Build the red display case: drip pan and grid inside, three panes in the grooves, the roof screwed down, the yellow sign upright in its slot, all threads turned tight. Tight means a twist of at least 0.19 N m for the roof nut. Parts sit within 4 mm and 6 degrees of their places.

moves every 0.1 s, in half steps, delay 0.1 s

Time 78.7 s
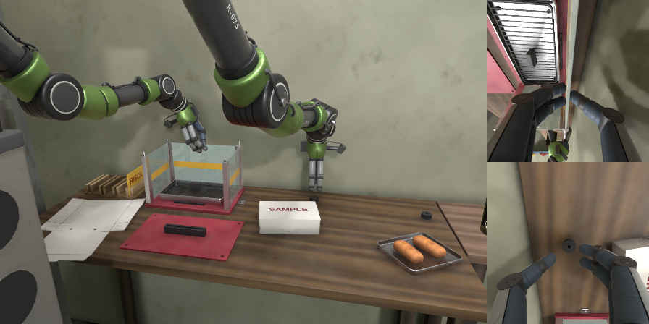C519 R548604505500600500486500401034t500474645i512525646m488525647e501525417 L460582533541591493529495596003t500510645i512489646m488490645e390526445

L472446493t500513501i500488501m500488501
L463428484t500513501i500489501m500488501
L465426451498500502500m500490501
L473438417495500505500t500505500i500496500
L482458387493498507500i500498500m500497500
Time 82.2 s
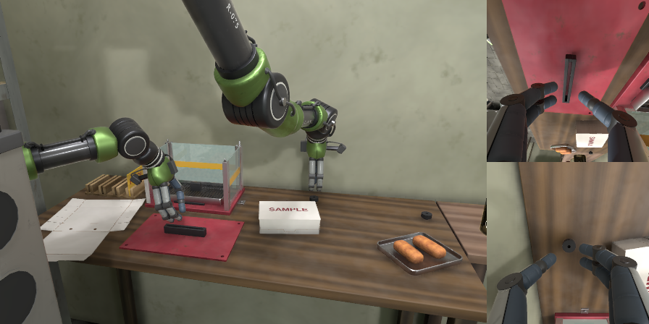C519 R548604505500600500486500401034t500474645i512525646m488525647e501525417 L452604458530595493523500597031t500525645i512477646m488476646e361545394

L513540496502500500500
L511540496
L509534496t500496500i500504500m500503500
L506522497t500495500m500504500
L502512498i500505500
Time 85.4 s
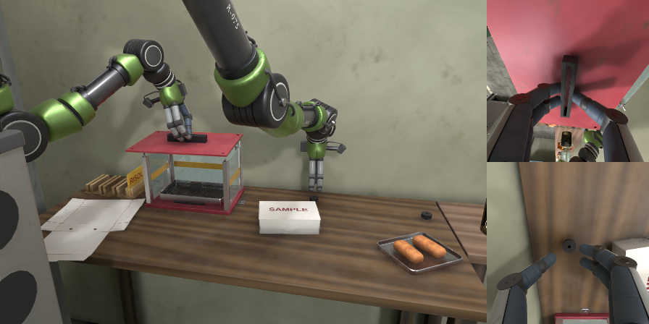C519 R548604505500600500486500401034t500474645i512525646m488525647e501525417 L455561496529595490524503597011t500513644i512485646m488485646e385538423

L496518606
L496524572
L498528537
L498520511
hold
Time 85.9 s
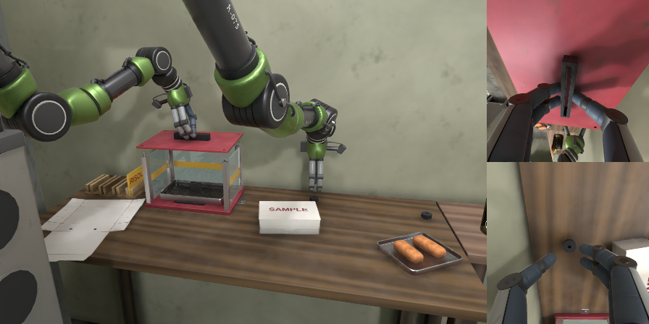C519 R548605505500600500486500401034t500474645i512525646m488525647e501525417 L455566514529595489525504597011t500513644i512485646m488485646e388534432

L497500496500500500500
hold
hold
hold
L498496500t500471483i500528486
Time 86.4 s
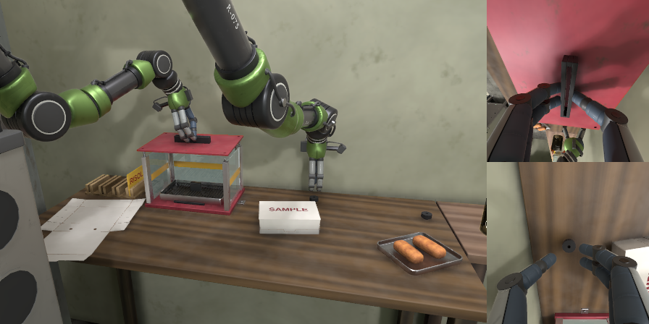C519 R548604505500600500486500401034t500474645i512525646m488525647e501525417 L455568514529595489525504597011t500513644i512485646m488485646e388534432

L500498500498500500500
L500498500496502501500
L500500500496502501500
L500504500496502501500
L500508500
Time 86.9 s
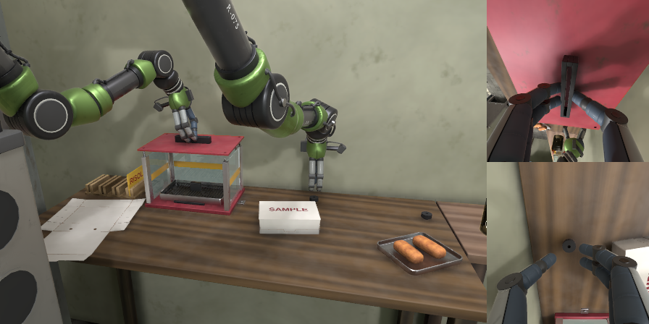C519 R548604505500600500486500401034t500474645i512525646m488525647e501525417 L456568514528595487526505596011t500513644i512485646m488485646e388533434

L498508498
L498508498
L498510498
L498510498
L497510496
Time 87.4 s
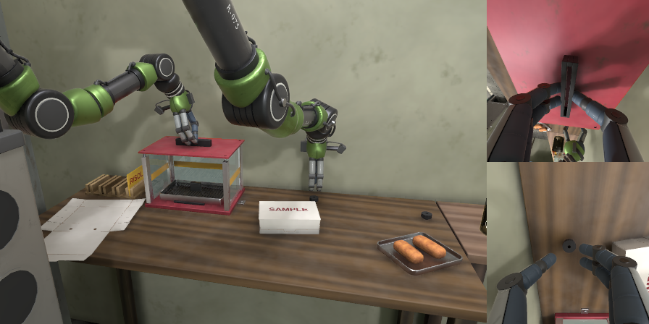C519 R548604505500600500486500401034t500474645i512525646m488525647e501525417 L456571514528595486526506596011t500513644i512485646m488485646e388533434

L497510496
L498510498
L498508498
L496504499t500471484m500527486
hold
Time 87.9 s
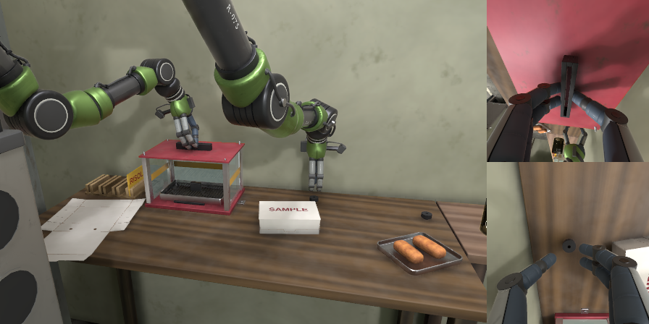C519 R548604505500600500486500401034t500474645i512525646m488525647e501525417 L456573514528595486526506596011t500513644i512485646m488485646e388533433

hold
L498496498
hold
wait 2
L498496498
hold
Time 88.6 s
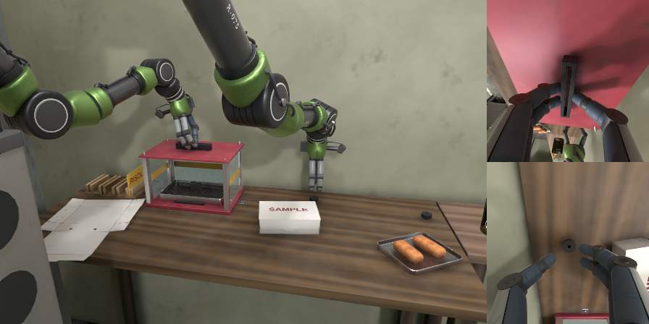C519 R548604505500600500486500401034t500474645i512525646m488525647e501525417 L456573514528595486526506596011t500513644i512485646m488485646e388533434

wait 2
R497510496 L498498498t500479490i500520491m500520491
R497524494 Lt500494498i500506498m500506498
R497536494 Lt500501500i500499500m500499500
R497542494 Lt500502500i500498500m500498500
R498540498 Lt500503500i500497500m500497500
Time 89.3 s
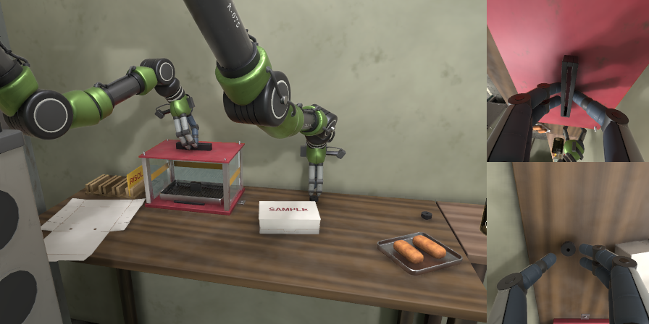C519 R548609504500600500486500401034t500474645i512525646m488525647e501524418 L456573514528595486526506596014t500515645i512484647m488483647e388533433

R498534498t500503500i500496500m500496500 Lt500504500i500496500m500496500
R498522498t500504500i500495500m500495500 Lt500507500i500495500m500495500
R498510498m500495500 Lm500497500
R497502496t500504500i500495500m500495500 Li500498500m500498500
R497500496t500504500i500495500m500495500
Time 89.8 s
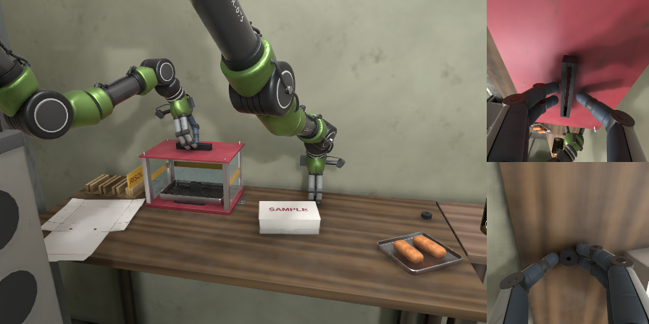C519 R548616504500600500486500401026t500477645i512521646m488521647e504520422 L456573514528595486526506596026t500522645i512478647m488479647e388533434

Ri500495500m500495500
Rt500504501i500495500m500495500
Rt500501500i500499500m500499500
Rt500505498i500497498m500496498
R496498499500500502500t500510496i500493497m500492497
Rt500512495i500490496m500490496
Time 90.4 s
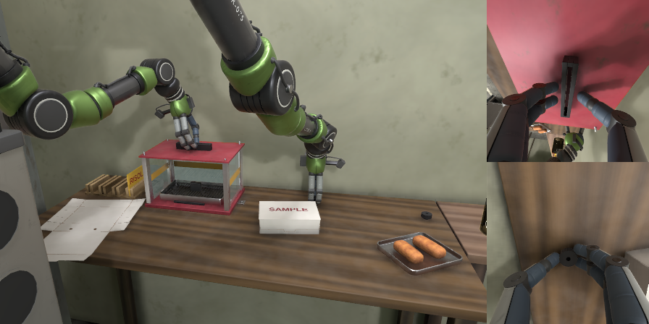C519 R548616504500600500486500401020t500480646i512517647m488517647e504520422 L456573514528595486526506596028t500523645i512478647m488478647e388533434

Ri500491497
R497496496t500511496i500490497
Rm500490497
hold
L497498496
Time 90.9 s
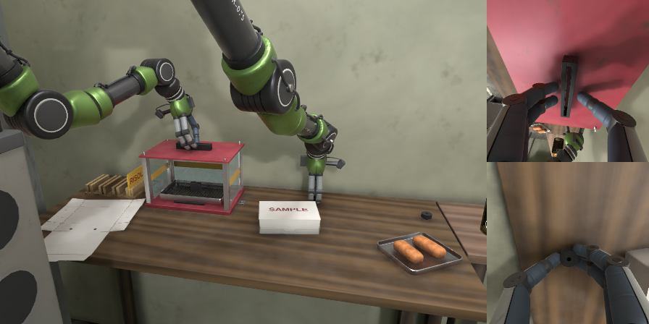C519 R548616504499600500486500401017t500482644i512516646m488516646e504520422 L456573514528595486526506596028t500523645i512478647m488478647e388533434

hold
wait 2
R497482496 L494490499
R497464496 L488476502
R495436497 L479450506
R489414498500498500500 L470430505500496500500t500497501i500505500m500504500
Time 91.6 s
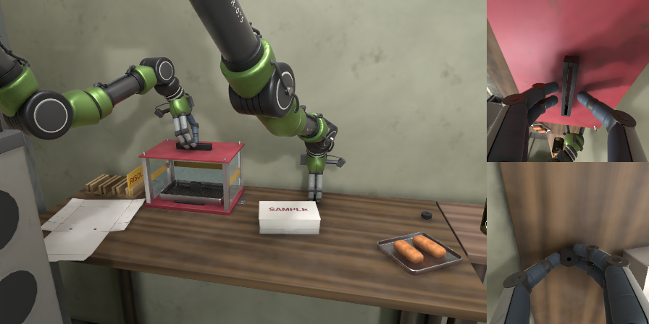C519 R548613504499600500486500401017t500482644i512516646m488516647e502523419 L455571514528595486526507596028t500523645i512478647m488478647e388533434

R463404496500486498500 L452434494496484501500t500496501i500506500m500505500
R434404495500472498500 L436454481494472501500m500505500
R410412496500462498500 L423478469492462503500t500499500i500501500m500501500
R400418497500456500500 L421490465492458503500t500495498i500504499m500504499
R394424496498454500500 L420498463492456503500t500497500i500501500m500502500
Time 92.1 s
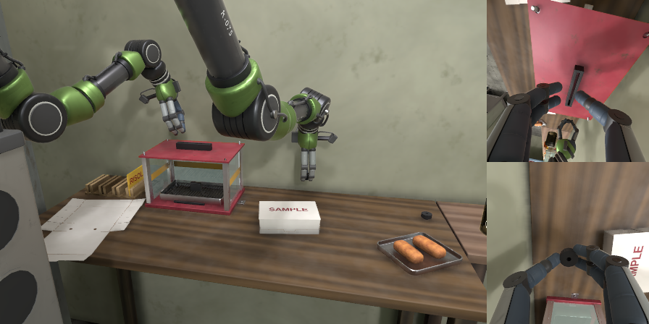C519 R539595504501600500499500400017t500482644i512516646m488516647e495530412 L445561512529595488512509599019t500519646i512483647m488483647e384535431

R394426496498454500500 L420502463492456503500t500495499i500504499m500503499
R392426497498454500500 L422504461494456503500t500492497i500506498m500506498
R392426497498452500500 L422506461496456503500t500501500i500499500m500500501
R392424499498452500500 L422508461498456502500i500498501m500499501
R394426498498452500500 L422512461498456502500
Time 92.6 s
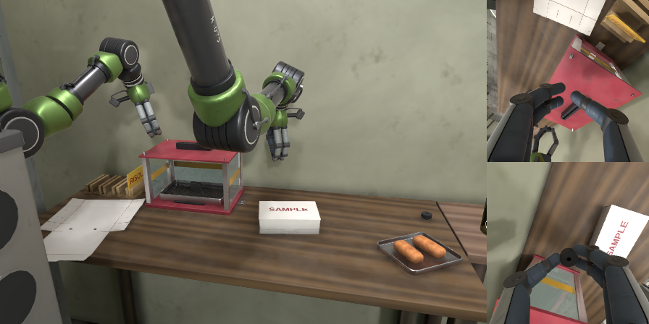C519 R516578503501600499534499406017t500482644i512516646m488516647e487534408 L428561505531595494479513597007t500512643i512488645m488487645e377540421

R394428496498454502500 L422514461500456502500t500502501
R394434496498454502500 L422516461503456504500
R390442497498454500500 L422518461505456503500
R388450497498454500500 L422520461505456503500
R384462496498454500500 L422522461507456503500
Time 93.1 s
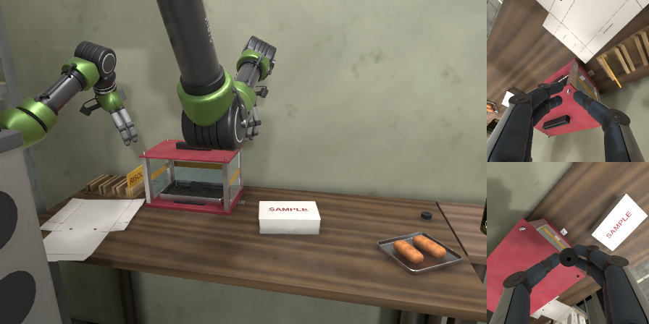C519 R493563503502600499565498424017t500482644i512516646m488516647e481534411 L411564497530595505447512584015t500517645i512485647m488485647e369544408

R384474496498454500500 L422524459509456503500
R379486495500454500500 L424528459511458502500
R377496495500454500500 L424530459513458502500
R375506494500454500500 L424534459513458504500
R373510496498454500500 L424536459515458503500
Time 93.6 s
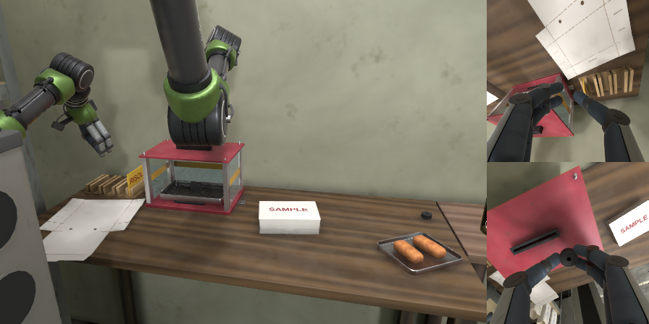C519 R467558503503600499587497451017t500482644i512516646m488516647e473533414 L393570489525595521422506563015t500517645i512485647m488485647e361545391

R373512496498454500500 L424538461517458505500
R373512496500454500500 L424540461517460505500
R373514496500452500500 L430538462517464503500
R375516496500454500500 L439534464515468503500
R388524496500458500500 L453526474513474502500
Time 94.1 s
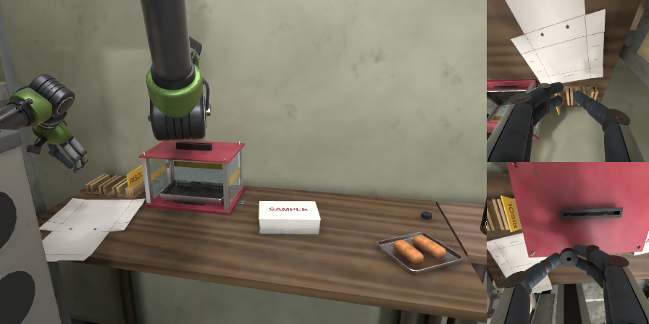C519 R436561502504600500599496489017t500482644i512516646m488516647e461530419 L375579480512591540406498534015t500517645i512485647m488485647e353542371

R408536494500466500500 L466518482509482503500
R440540496500478502500
R471538497 L495504493502496502500
R494524499
R500512498
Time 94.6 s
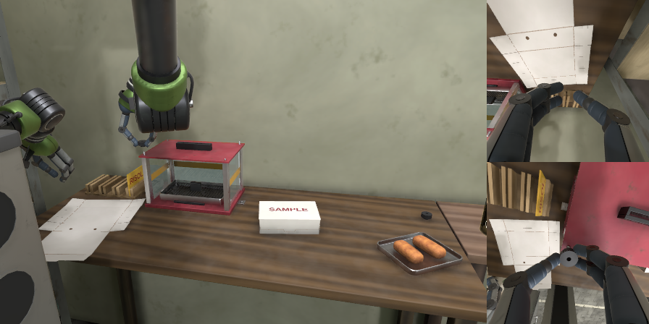C519 R420568502504600500600496508017t500482644i512516646m488516647e456528421 L369583477506589545403495524015t500517645i512485647m488485647e352540367

R502502498
hold
hold
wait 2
R504500497 L502498500
R506500497 L504498499
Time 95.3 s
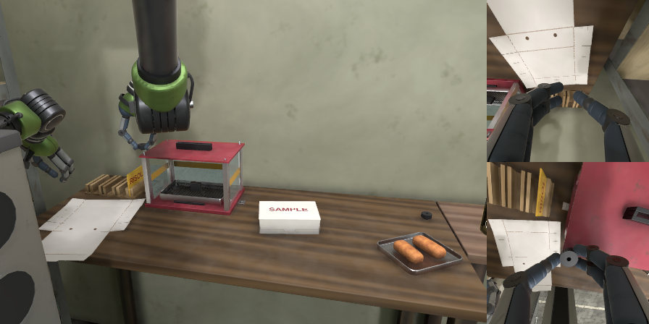C519 R420570502504600501600496508017t500482644i512516646m488516647e456528420 L369583477506589545403495523015t500517645i512485647m488485647e352540367

hold
hold
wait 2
R501502496500498500500
R502504498
R502508498
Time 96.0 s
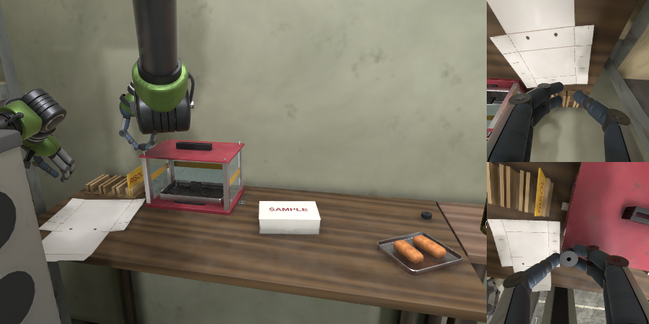C519 R420570502504600501600496508017t500482644i512516646m488516647e457528420 L369583477506589545403495523015t500517645i512485647m488485647e352540368

R502508498
R502508498
R502508498
R502508498
R502508498
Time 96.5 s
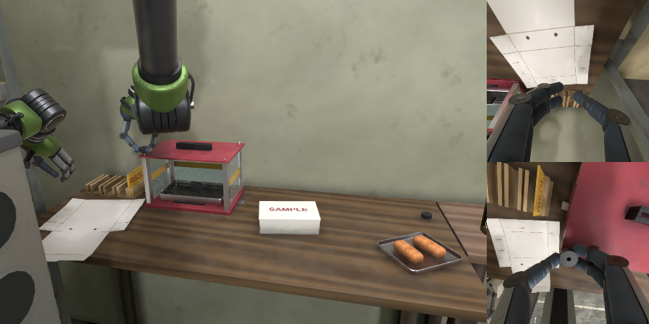C519 R421572502504600500600496509017t500482644i512516646m488516647e457528420 L369583477506589545403495523015t500517645i512485647m488485647e352540368

R502506498
hold
hold
R502504498502538500500
R502504498502578500500
R502504498504606499500
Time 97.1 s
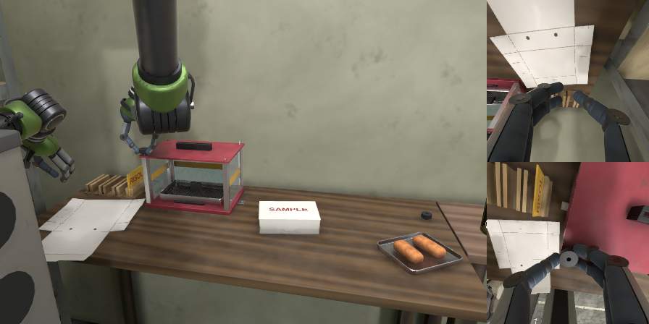C519 R421573502504600501600496504017t500482644i512516646m488516647e457529419 L369583477506589545403495523015t500517645i512485647m488485647e352540368

R502502498504606501500
R502496498504576501500
R502492498
R501492496502514500500
hold
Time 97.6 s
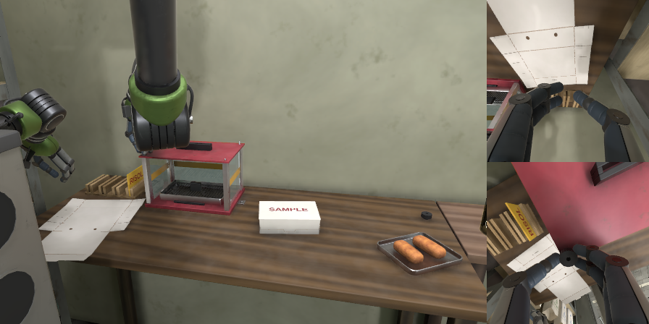C519 R421573502504600500583497444017t500481645i512516646m488516646e457534411 L369583477506589545403495523015t500517645i512485647m488485647e352540368

hold
hold
R502496498t500505498i500495498m500495498
R502498498t500501500i500501500m500501500
R504498497t500499500i500502500m500502500
R507498495500498500500t500498500i500503500m500503500
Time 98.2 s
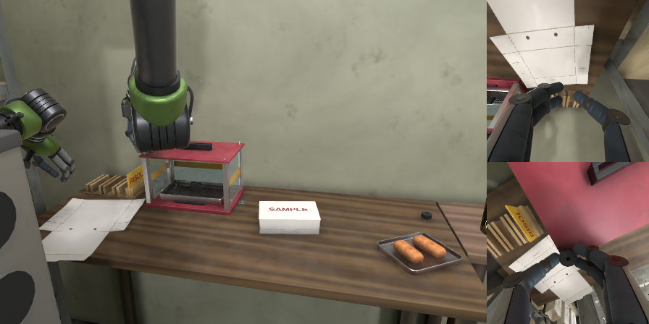C519 R421573502504600500582497443020t500480645i512517647m488517647e457534410 L369583477506589545403495523015t500517645i512485647m488485647e352540367

R521496492499484504500t500497500i500503500m500503500
R535496494497470509500
R550498509499458508500t500500499
R559500524499454504500t500505498
R553500525500454502500t500510498
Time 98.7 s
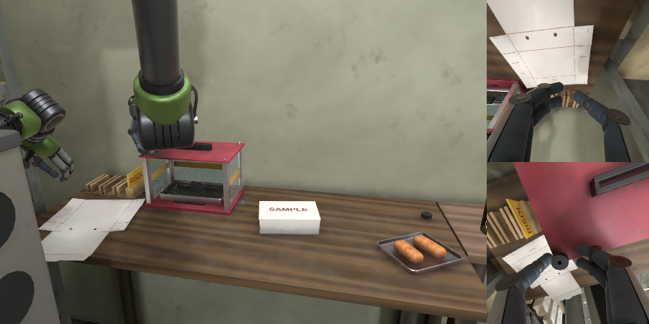C519 R426573503500600500591500459035t500468646i512520647m488520647e460534411 L369583477506589545403495523015t500517645i512485647m488485647e352540368

R541500511498454500500t500512497 L504498497
R517498491500454500500t500508498
R497498474500454500500t500502500i500502500m500502500
R481498461500454500500t500499501
R471498452500456500500t500497502i500502500m500502500
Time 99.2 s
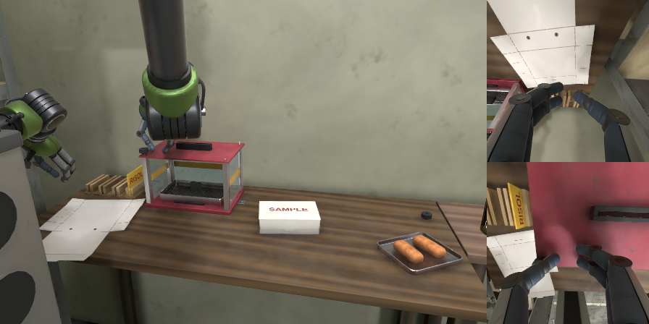C519 R432573503500600500600500492023t500481644i512521647m488521647e462531417 L370583477506589545403495523015t500517645i512485647m488485647e352540368

R465500453498464500500
R463502464498474500500t500490503
R470502491t500490503
R480500516t500497501
R495498541
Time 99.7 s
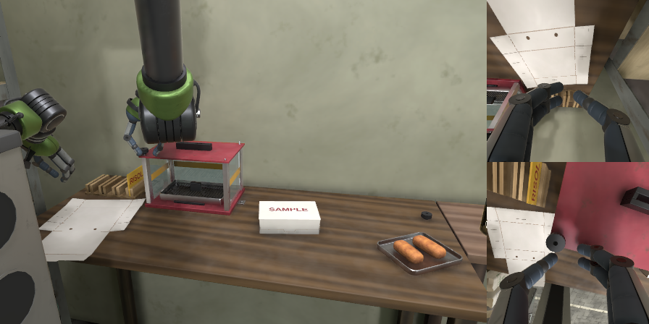C519 R425573497500600500599500514030t500475646i512522647m488522647e460532415 L369583477506589545403495523015t500517645i512485647m488485647e352540368

R510498557t500502499
R525498563
R536500557t500508498
R540500534t500513498
R535500504t500513498
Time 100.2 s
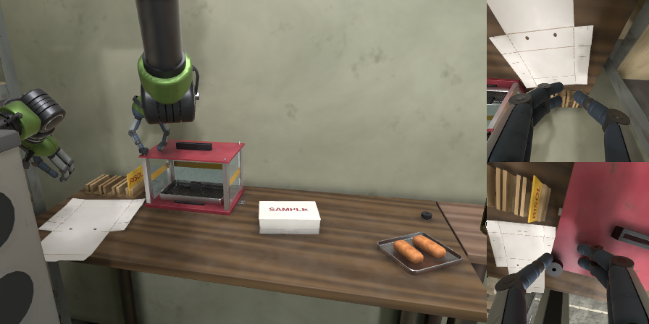C519 R428573509500600499599500514031t500474646i512522647m488522647e460524427 L369583477506589545403495523015t500517645i512485647m488485647e352540368

R519498470t500505499
R503498447502500500500t500499500
R486498435
R474500434t500495501
R464502447t500491503
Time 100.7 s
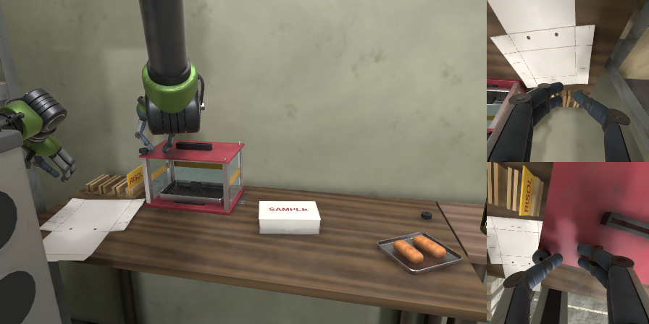C519 R430572500500600500599500513021t500484643i512522647m488522647e461530418 L370583477506589545403495523015t500517645i512485647m488485647e352540367

R464502470t500489503
R474500503
R487500529t500499500
R503500552t500502500
R517498562
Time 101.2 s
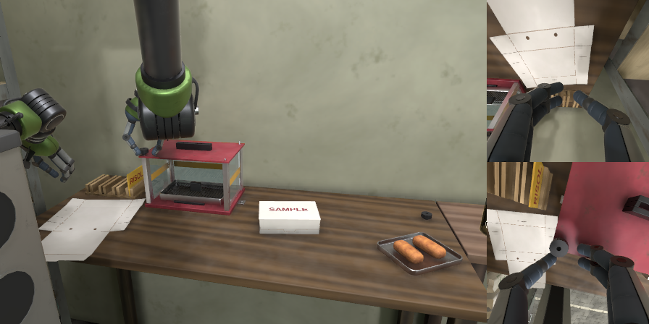C519 R424573499500600500599500514031t500474646i512522647m488522647e459531417 L369583477506589545403495523015t500517645i512485647m488485647e352540368

R531498562t500505499
R541500548t500511498
R539500515t500513497
R530498487t500510498
R509498458t500501500
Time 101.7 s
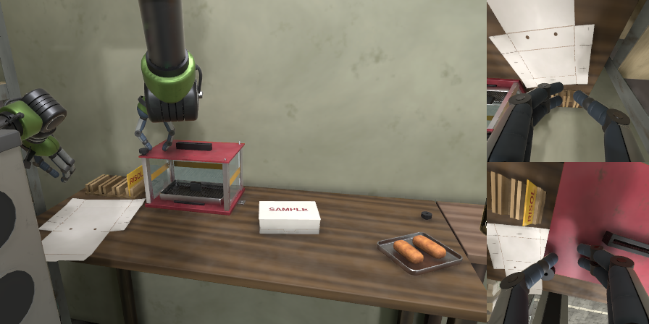C519 R430573509500600500599500514028t500478645i512522647m488522647e460524426 L370583478506589545403495523015t500517645i512485647m488485647e352540368

R493498440
R480498434t500497501
R468502437t500493502
R464502458t500489503
R467502486t500489502
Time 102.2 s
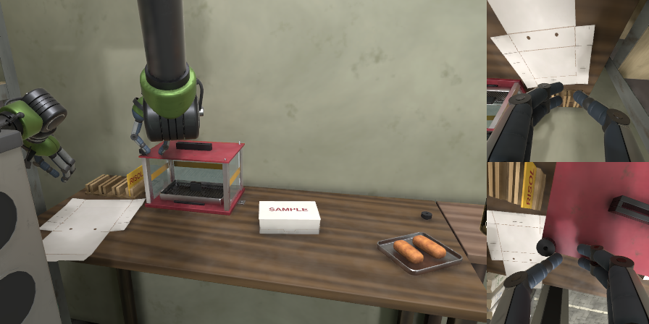C519 R427573497500600500599500514027t500478646i512522647m488522647e461532415 L370583477506589545403495523015t500517645i512485647m488485647e352540368

R481500518t500497500
R495500541t500501500
R510498557
R523498563
R536500555t500508498
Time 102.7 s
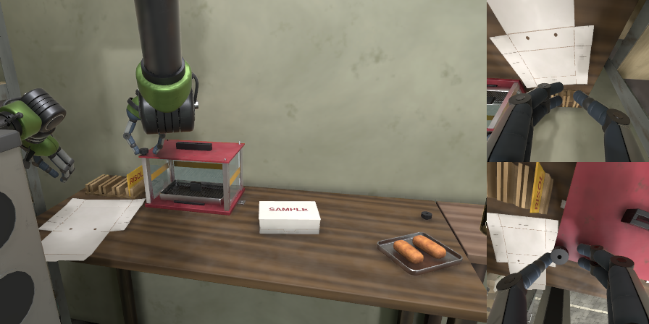C519 R424573503500600500599500514038t500467647i512522647m488522647e459528420 L369583477506589545403495523015t500517645i512485647m488485647e352540368

R541500535t500513497
R535500502t500513497
R521496472t500505499
R501498447t500499500
R486498433t500497501
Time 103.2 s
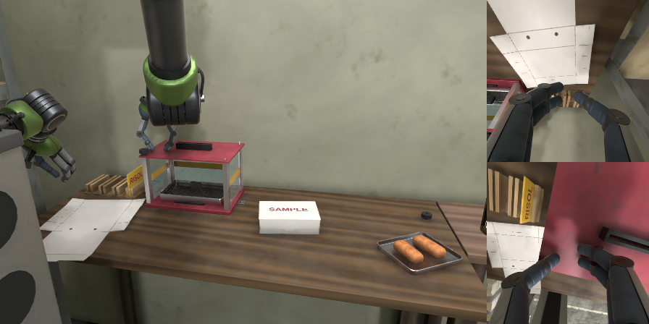C519 R431573507500600500599500514026t500479645i512522647m488522647e461526425 L370583477506589545403495523015t500517645i512485647m488485647e352540368

R474500435
R466504445t500491503
R465504472t500489503
R472502501
R487498531t500499500
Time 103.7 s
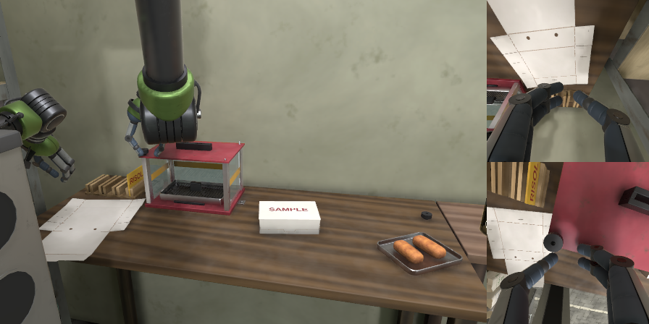C519 R425573496500600500599500514030t500475646i512522647m488522647e460532415 L369583477506589545403495523015t500517645i512485647m488485647e352540368

R502498548t500502500
R507498539
Rt500505499
Rt500510498
Rt500511497
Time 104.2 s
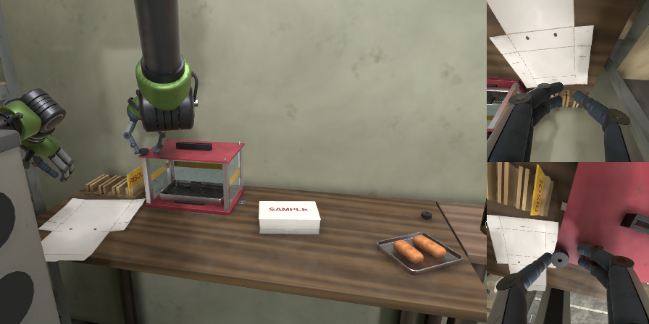C519 R424573503500600500599500514037t500468647i512522647m488522647e459528422 L369583477506589545403495523015t500517645i512485647m488485647e352540368

Rt500513497
Rt500514497
R511498502t500515496
R522498521t500517496
R533498539t500518495
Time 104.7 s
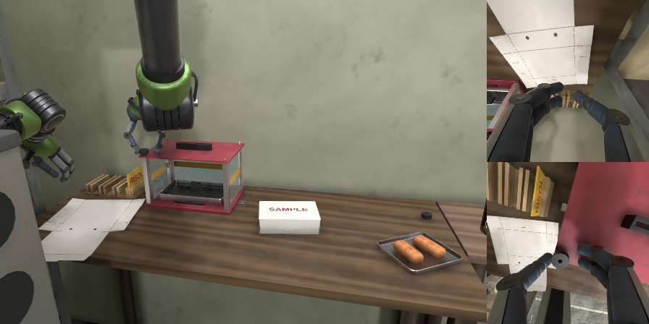C519 R424573504500600500599500514036t500469647i512522647m488522647e459528422 L369583477506589545403495523015t500517645i512485647m488485647e352540368

R543498535t500519495
R541498515t500520495
R527498483t500504499
R509498458t500493503
R491498439t500489503
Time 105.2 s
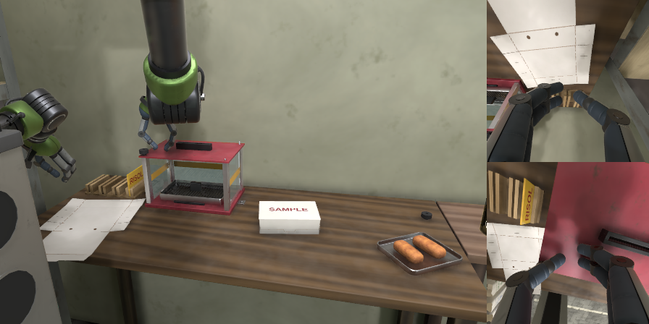C519 R431573508500600500599500513018t500487642i512522647m488522647e461525425 L370583477506589545403495523015t500517645i512485647m488485647e352540368

R478498433
R469500442t500492502
R464502460t500489503
R470502491t500490503
R481500520t500497501
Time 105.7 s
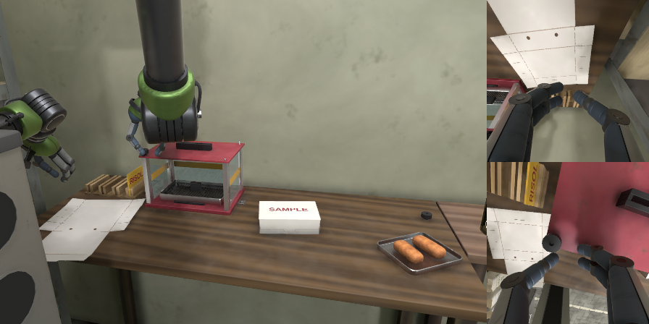C519 R426573496500600500599500514029t500476646i512522647m488522647e460532415 L370583477506589545403495523015t500517645i512485647m488485647e352540368

R498500545t500501500
R513498561
R527498562t500504499
R538498554t500510498
R541500525t500513497
